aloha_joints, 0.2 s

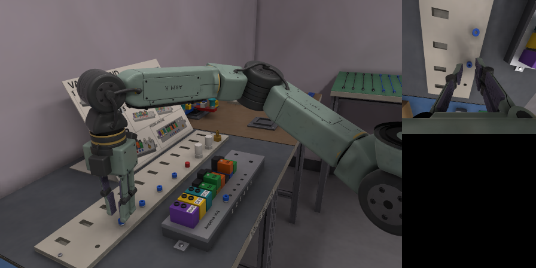R joints 31 110 -84 93 -70 95 143, 723 161 56, 0 0 -100, -98 -18 0, 26. Torso joints 576. Base. Camera 333 535 425, 43 -82 -38, -89 -46 -2
[0.539, 1.920, -1.470, 1.614, -1.218, 1.654, 2.502, 0.22, 0.576, 0.000, 0.000, 0.000]

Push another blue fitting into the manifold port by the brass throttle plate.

[0.541, 1.913, -1.477, 1.622, -1.226, 1.645, 2.505, 0.22, 0.576, 0.000, 0.000, 0.000]
